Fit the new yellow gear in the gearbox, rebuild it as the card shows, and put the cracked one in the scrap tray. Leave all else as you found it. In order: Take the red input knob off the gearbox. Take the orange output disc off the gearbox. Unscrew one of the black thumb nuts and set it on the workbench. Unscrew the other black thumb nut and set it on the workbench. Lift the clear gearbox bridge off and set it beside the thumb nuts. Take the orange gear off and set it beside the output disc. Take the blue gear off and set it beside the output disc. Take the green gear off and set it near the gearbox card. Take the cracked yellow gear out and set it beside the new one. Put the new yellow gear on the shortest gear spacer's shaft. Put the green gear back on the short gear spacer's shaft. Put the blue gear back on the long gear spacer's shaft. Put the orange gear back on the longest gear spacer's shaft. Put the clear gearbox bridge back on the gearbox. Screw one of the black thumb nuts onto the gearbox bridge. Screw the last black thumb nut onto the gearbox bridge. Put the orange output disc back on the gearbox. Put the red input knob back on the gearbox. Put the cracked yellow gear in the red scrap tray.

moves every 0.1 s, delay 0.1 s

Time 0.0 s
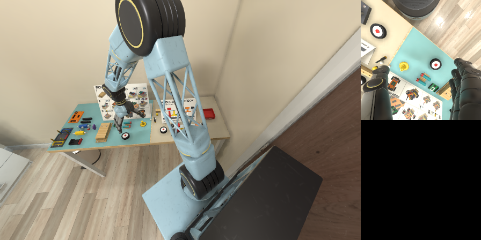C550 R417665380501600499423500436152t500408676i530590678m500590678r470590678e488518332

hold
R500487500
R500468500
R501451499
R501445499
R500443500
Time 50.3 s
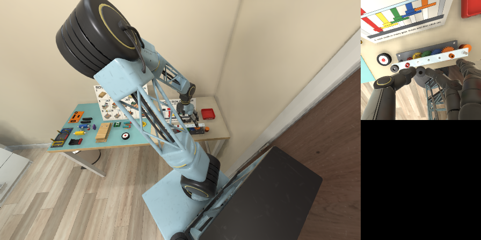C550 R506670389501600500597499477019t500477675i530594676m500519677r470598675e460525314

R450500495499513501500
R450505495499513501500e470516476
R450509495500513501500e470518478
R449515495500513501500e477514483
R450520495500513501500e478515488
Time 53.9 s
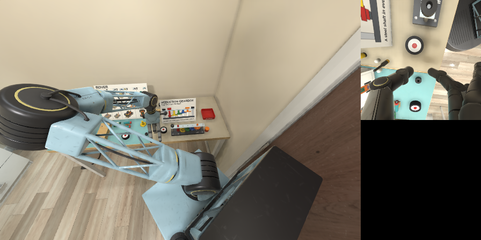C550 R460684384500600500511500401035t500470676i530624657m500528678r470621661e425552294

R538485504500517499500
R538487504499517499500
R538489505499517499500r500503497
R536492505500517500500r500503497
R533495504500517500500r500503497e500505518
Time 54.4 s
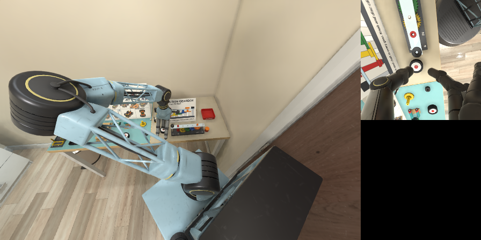C550 R480677387500600500479500402035t500470676i530624657m500528678r470619662e428549302

R525500504500518499500r500503497e495510515
R515504503500516499500r500503497e494511512
R507508501500510499500r500503497
R503511500r500504496
R501512500
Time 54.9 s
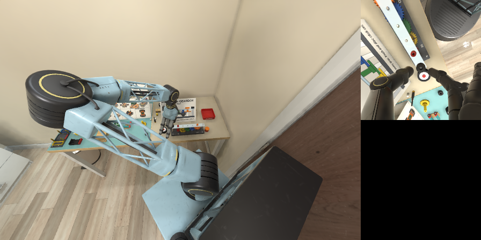C550 R488680388500600500458500409035t500470676i530624657m500528678r470615665e426554308

R500511499r500506495
hold
hold
R500500500r500505496
Rr500505496
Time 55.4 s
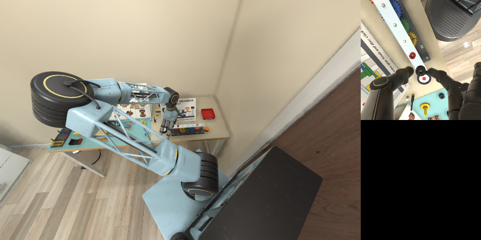C550 R488683388501600500458500409035t500470676i530624657m500528678r470619662e425555310

Rt500501500m500499500r500506494
R500500500500497500500t500505500m500496500
R500500499500494500500
R500500499500493500500t500505500m500496500
R500500500500493500500t500505500m500496500
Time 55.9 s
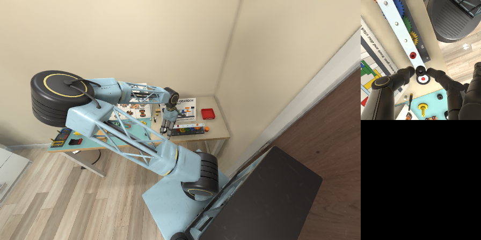C550 R488683388501600500464500407027t500474676i530624657m500524678r470619662e426554310

R500500500500493500500t500499500m500496500
R500500500500493501500t500504499i500499501m500494498r500504496
R500500500500493501500t500511496i500493506m500483494r500501499
R500500500500491500500t500520492m500474488r500498502
R500500500500478500500t500520492i500492506m500473487r500495504
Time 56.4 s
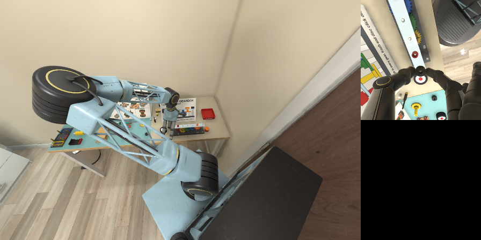C550 R488683387500600500478500402020t500477675i530620661m500520677r470617664e428552310

R500499500500464500500t500521492i500492506m500472487r500494504e514484502
R501499500500457500500i500492506r500494504
R501499500501455500500t500520492i500492505r500494504
R501499500501454500500i500492505r500493505
R501499500500454500500i500492505r500493504e524478505
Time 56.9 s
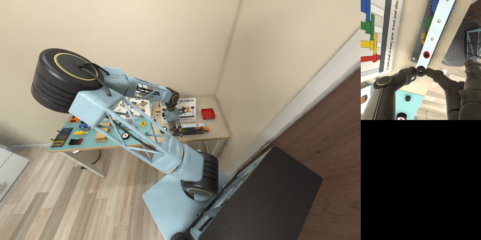C550 R488683388500600500552500415019t500477675i530607670m500520677r470608670e439541312

R501499501500454500500i500492505r500497502
R501499501500454501500i500492504e526479506
R501499501501453501500i500495502r500498501
R501499501501451500500i500497501r500499500
R501499501500451500500i500496501
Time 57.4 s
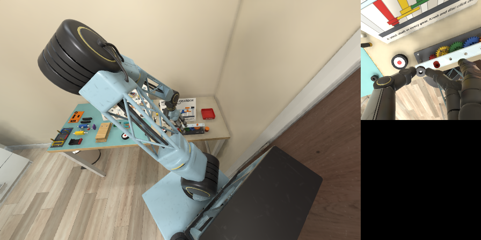C550 R488683388500600500599500486019t500477675i530598675m500519677r470603673e454530316

R501499501500465500500r500498501
R501499501500485500500i500498501r500496502
hold
hold
R501499501500504501500t500513495m500481493
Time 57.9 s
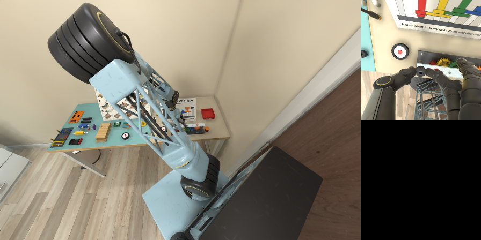C550 R488683388501600499598499519019t500477675i530595676m500519677r470600674e459526318

R500499500500507501500t500503499m500495499r500501500
R500499500500508500500t500499500m500501500
R500499500500511500500e490505496
R500500500500526500500t500500499m500500499
R500500499500541500500t500500499m500500499
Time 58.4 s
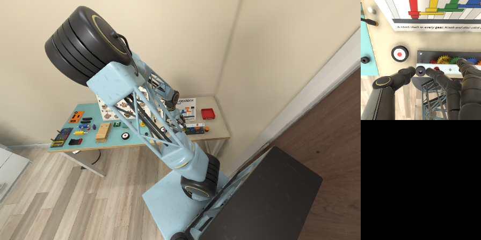C550 R488683388500600499600500495024t500475676i530595676m500522677r470601674e455529316

R500500499500547499500t500497500m500503500
R500500499500548499500t500495500i500512494m500506500r500510494
R499501500500547500500t500494501i500519489m500506501r500512492e470523494
R499501500499545500500t500496501i500520488r500512492
R500501499499545500500i500517488r500511492
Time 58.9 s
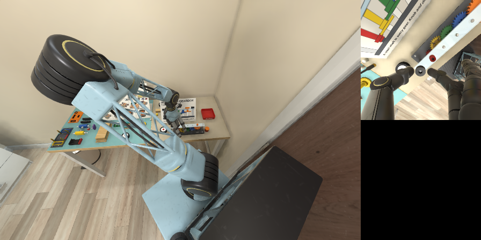C550 R488683387501600500560499420035t500470676i530611667m500527678r470611668e440540312

R500500499500545500500i500512491r500512491
R500500500500540500500i500508494r500509492
R499500500500524500500r500506495
Ri500502498r500505496
hold
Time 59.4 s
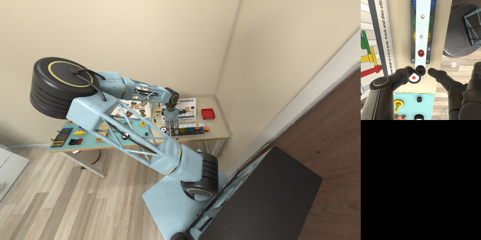C550 R488683387500600500508500400036t500469676i530624658m500528678r470622659e432547310

Rr500502498
hold
R501500500500500500500
hold
hold
R506499499e500502502
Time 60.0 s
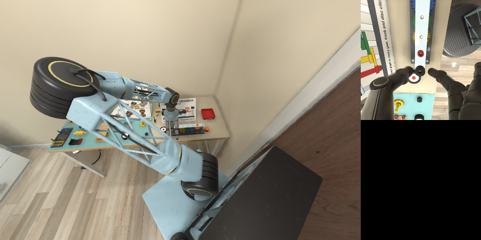C550 R488683387500600500509500400036t500469676i530625657m500528678r470624657e432547311

R517498497
R512498497
R495499497
R481500492
R478500486
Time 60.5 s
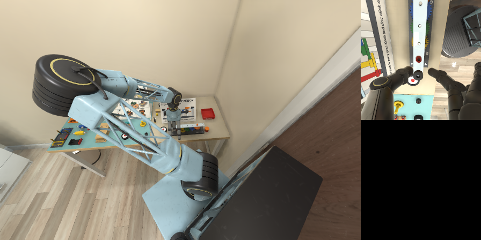C550 R490682386500600500509500400036t500469676i530625657m500528678r470624657e432546309

R484500477t500502499
R494500468t500506498
R508500468t500510498
R521500475t500512497e506492494
R525500492t500506499
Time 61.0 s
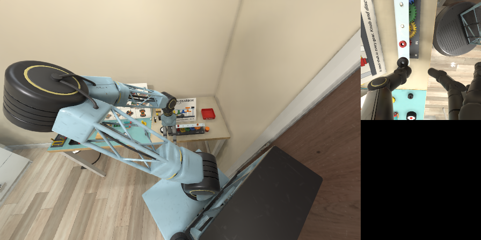C550 R487682374500600500510500400036t500468676i530625657m500528678r470624657e434542298

R523500508t500501500
R516500521t500498501
R506500530
R493500529
R481499523t500496501
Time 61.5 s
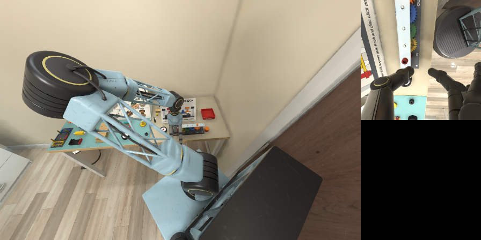C550 R494682381500600500509500400032t500473675i530625657m500528678r470624657e434544310

R475500508
R474500491t500498500e491504477
R482500477t500501500
R493500468t500504499
R507500467t500508498
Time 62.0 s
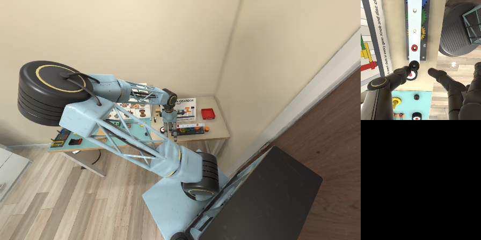C550 R484682380500600500509500400044t500461677i530625657m500528678r470624657e432545300

R521500474t500511498
R526500491t500509498
R524500507t500503500
R515500520t500500501
R505500529
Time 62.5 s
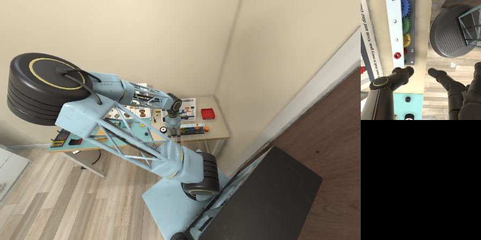C550 R494682375500600500509500400034t500471675i530625657m500528678r470624657e436542306

R493500528t500499500e492513517
R482500522e489513504
R474500508t500495500
R473500491t500498500
R482500477
